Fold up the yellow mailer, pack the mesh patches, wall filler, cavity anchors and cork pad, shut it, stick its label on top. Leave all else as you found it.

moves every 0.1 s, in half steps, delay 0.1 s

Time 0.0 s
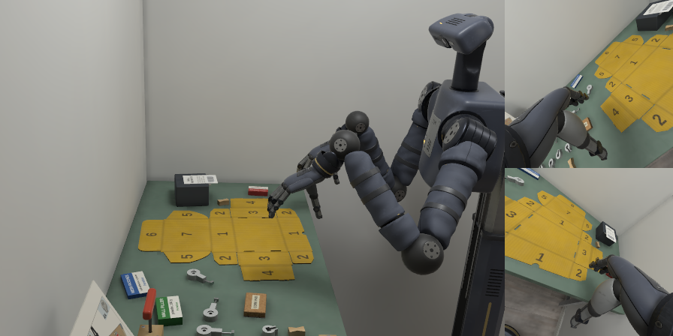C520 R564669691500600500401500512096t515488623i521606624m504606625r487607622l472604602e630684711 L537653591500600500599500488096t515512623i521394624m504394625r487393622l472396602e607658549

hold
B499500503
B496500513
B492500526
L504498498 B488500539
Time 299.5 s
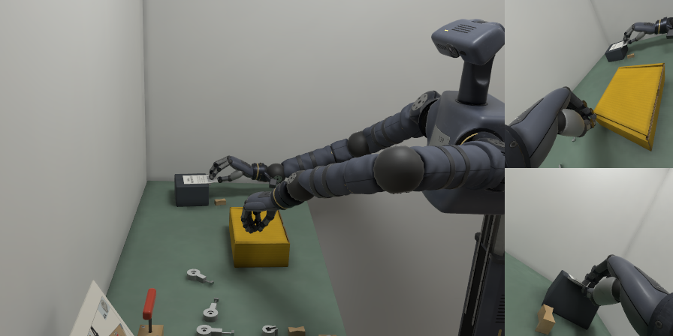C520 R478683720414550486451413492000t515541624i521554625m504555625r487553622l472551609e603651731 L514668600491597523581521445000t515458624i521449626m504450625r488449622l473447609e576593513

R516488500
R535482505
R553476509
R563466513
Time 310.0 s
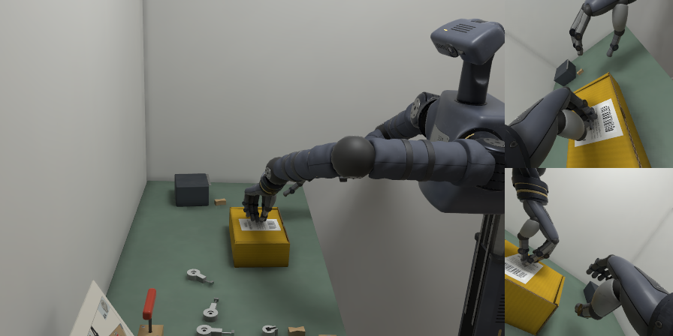C520 R530668674430571493430429494062t515508624i521586625m504585625r487586622l473588609e629646745 L519679636494600503534505406000t513457621i524449626m503449626r488449622l473447609e561599547

L503524499t502479490i498513494m501507496e499514502
L500514500t501488495i499507497m501504498
L501500498t500498500i498499501m500501501
L504484498t499506502i498494503m500500502
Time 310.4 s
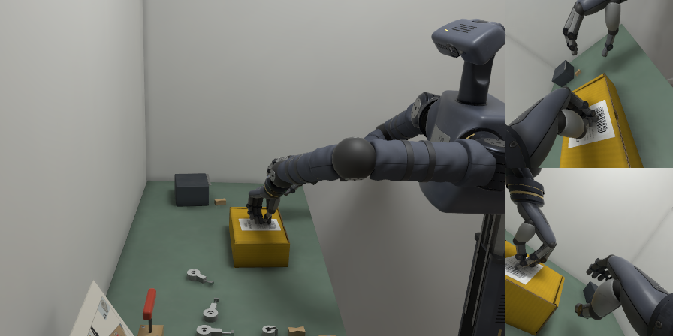C520 R531667674429571493430429494062t515508624i521586625m504585625r487586622l473588609e629646745 L520682637493600504534506406000t513451619i524457623m503450624r488449622l473447609e561600547

L518484502
R500498500 L531492503t499505501
L528510503i501498501
L515522502
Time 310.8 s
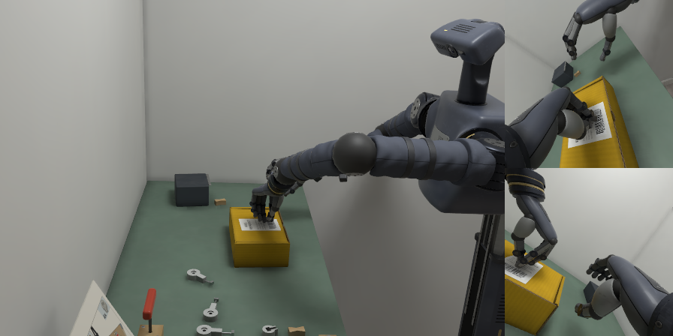C520 R530668674430571493430429494062t515508624i521586625m504585625r487586622l473588609e629646745 L524680637494600503534505406000t512454620i522453625m503449626r488449622l473447609e561597546

L503524499e498522499
L499518497e499526495
L500504496t499502500m500499501
L500490496m500498501
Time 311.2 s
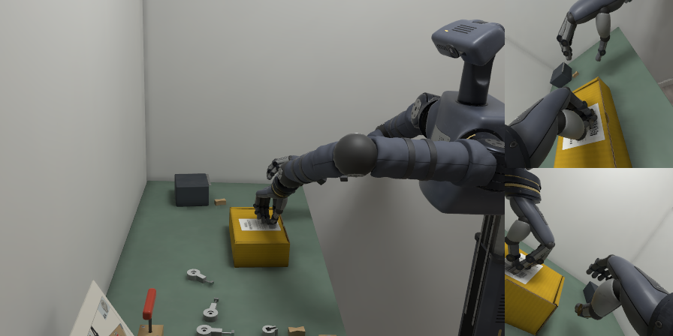C520 R531667674430571493430429494062t515508624i521586625m504585625r487586622l473588609e629646745 L525682637493600504534506406000t512456621i523451625m503451625r488449622l473447609e561599546

L499478497
L500468500
L503478499
Lm500501500
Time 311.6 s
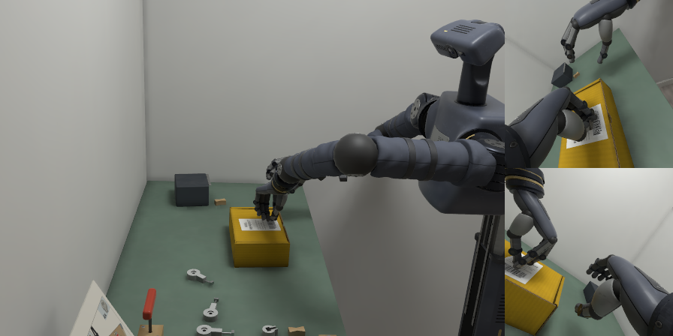C520 R530668674430571493430429494062t515508624i521586625m504585625r487586622l473588609e629646745 L525678637494600503534505406000t512456620i523450625m503449626r488449622l473447609e562597545

Li499500500
Li499501500
L498496499t499501501i500501500m500501499l500499500
L499478497t499506502i501495501m500495500r499494500l499494501
